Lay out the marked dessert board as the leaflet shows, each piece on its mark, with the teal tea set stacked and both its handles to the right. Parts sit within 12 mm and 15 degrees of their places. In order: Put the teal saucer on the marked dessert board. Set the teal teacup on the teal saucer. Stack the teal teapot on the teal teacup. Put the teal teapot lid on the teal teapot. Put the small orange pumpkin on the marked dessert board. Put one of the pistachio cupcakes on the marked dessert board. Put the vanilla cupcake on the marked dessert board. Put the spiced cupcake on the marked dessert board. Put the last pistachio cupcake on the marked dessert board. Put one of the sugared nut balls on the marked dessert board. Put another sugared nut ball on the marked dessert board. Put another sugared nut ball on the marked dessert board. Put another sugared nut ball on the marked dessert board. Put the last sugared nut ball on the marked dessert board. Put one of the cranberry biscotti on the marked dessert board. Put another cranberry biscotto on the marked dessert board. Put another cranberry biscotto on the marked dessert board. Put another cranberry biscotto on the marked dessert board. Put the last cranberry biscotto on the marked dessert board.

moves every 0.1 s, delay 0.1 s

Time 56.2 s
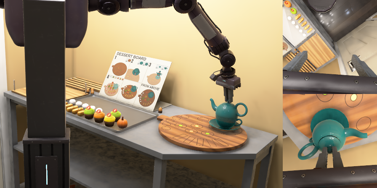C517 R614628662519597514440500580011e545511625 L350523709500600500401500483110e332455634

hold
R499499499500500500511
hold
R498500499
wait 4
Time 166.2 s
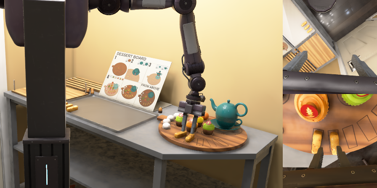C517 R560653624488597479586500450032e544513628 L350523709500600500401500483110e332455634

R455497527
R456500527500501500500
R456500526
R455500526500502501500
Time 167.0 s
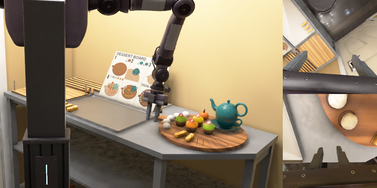C517 R520651647487597480584500446032e544517631 L350522709500600500401500483110e332455634

R456500526
R456500526500501500500
R455500526500501500500e489525524
R455500527
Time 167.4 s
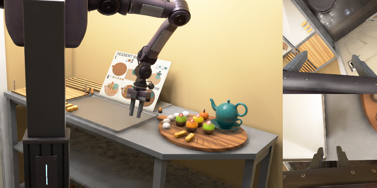C517 R500652659486597480583500444032e542527638 L350523709500600500401500483110e332455634

R455500528500501500500
R456500526500502500500
R455500527
R455500526500501499500
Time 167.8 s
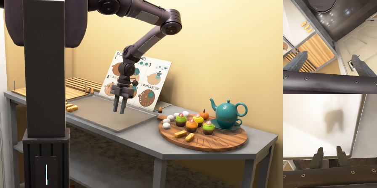C517 R479652671486597480582500443032e534538649 L350523709500600500401500483110e332455634

R455499526500502500500
R455500527
R456500526501501500500
R455499527501501500500e463513530
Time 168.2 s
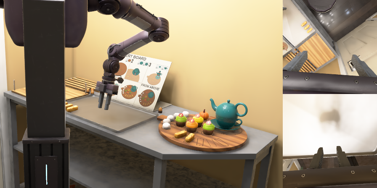C517 R459652683485597480581500441032e522548660 L350523709500600500401500483110e332455634

R455500527500501500500
R456500527500501500500
R456500526501502499500
R457500526
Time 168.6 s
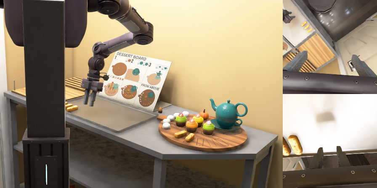C517 R439653695485597480580500440032e505553672 L349523709500600500401500483110e332455634

R459502524500501500500
R467506519
R478508513
R490505506
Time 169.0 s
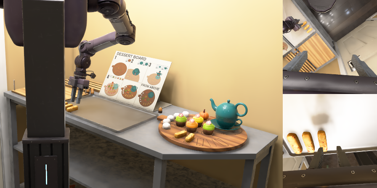C517 R421654706485597480579499438032e485556679 L349523709500600500401500483110e332455634

hold
R501499499
hold
hold
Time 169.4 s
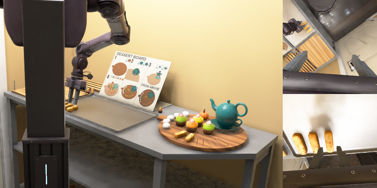C517 R418656708485597480579500438032e481556679 L349523709500600500401500483110e332455634

hold
hold
R501500499
hold
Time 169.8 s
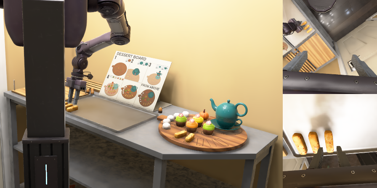C517 R418656708485597481579500438032e481556679 L349523709500600500401500483110e332455634

hold
hold
R500499498
R500505498
R500516499501501500500
